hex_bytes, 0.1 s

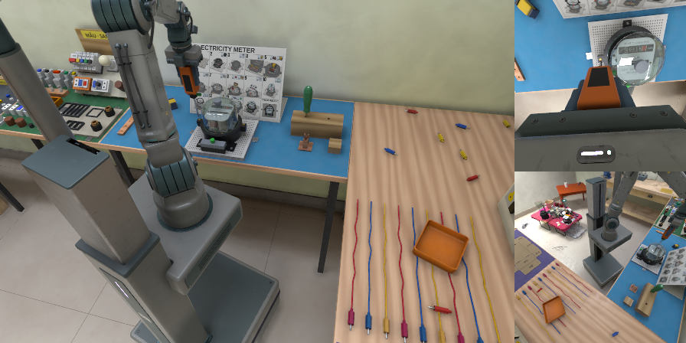R -269 587 1018, 0 100 1, 97 0 -25, 42. Base. Camera 824, -4 72 69, 100 6 0

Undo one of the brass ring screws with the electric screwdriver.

8017FE841800800800B48800800800
